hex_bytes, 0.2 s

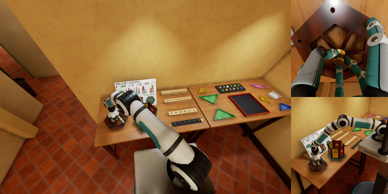R -289 940 521, 0 100 0, -74 0 -67, 16, tips 0 -17 146, 93 -30 143, 9 12 146, -9 13 146, -96 -31 142. Base. Camera 1815, 0 76 64, 100 0 0

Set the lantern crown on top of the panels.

85B7A55E7800800800FD88008008007E181181480080080080080080080680E7FE800800800
